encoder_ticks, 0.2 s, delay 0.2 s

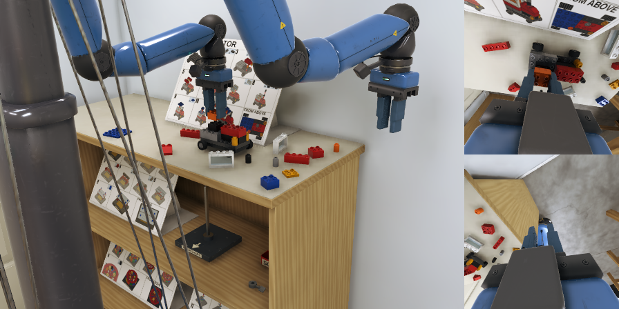R joints 15 19 85 0 -104 0, 534 -338 132, 0 0 -100, -26 -97 0, 24. L joints -14 5 99 0 -104 15, 453 123 102, 0 0 -100, 2 -100 0, 30. Torso joints 781. Base. Camera -445 -738 458, 69 62 -36, 66 -75 -3
2219,2264,3016,2048,864,2047,24,1889,2101,3174,2049,870,2217,30,781,0,0,2048

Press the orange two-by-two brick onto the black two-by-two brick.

2219,2264,3016,2048,863,2047,24,1885,2099,3158,2044,886,2220,0,781,0,0,2048
